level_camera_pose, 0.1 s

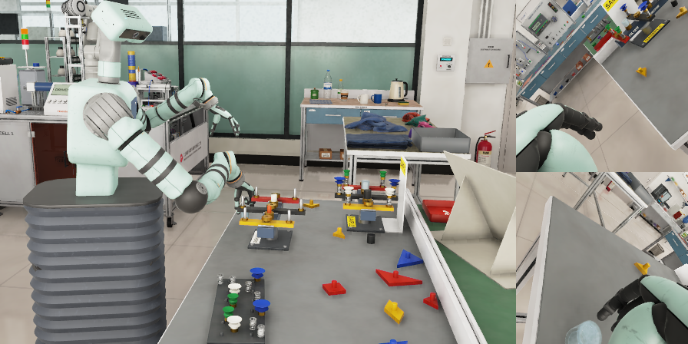R -39 550 1777, 0 100 0, 74 0 67, 28, tips 12 10 105, 12 66 105, 6 36 62. L -130 343 2096, 0 100 0, -100 0 4, 81, tips 13 10 103, 18 -89 104, 3 -90 105. Base. Camera 1382, 0 23 97, 100 -1 0
R490638694500600500574500567028t500500500i500500500m500500500 L468586774500600500400500504081t500500500i500500500m500500500 B500500500

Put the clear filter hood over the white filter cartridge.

R490639694500600500574500567023t500504500i500495500
